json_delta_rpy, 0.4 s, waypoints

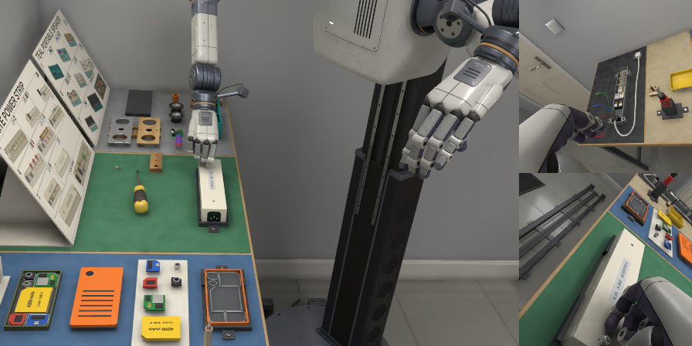R 271 -289 43, 0 0 -100, 53 85 0, 8, tips 18 30 107, 18 63 108, 7 43 74, -10 41 66, -21 39 60. L 428 455 466, 0 0 -100, -100 0 0, 96, tips 15 12 123, 21 -106 124, 4 -106 125, -13 -107 122, -28 -104 102. Base. Camera 1131 881 846, -58 -65 -49, -78 62 10

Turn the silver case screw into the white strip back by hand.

{"right": {"position": {"x": -0.2, "y": 0.1, "z": -0.2}, "grip": 0.01, "thumb": {"thumb_x": 0.0, "thumb_y": 5.0, "thumb_z": 0.0}, "index": {"index_x": 0.9, "index_y": -7.0, "index_z": 0.1}, "middle": {"middle_x": 0.0, "middle_y": 0.0, "middle_z": -0.3}, "little": {"little_x": 0.2, "little_y": 0.0, "little_z": 0.2}}, "base": {"forward": 0.0, "left": 0.1, "turn_left": 0.0}}
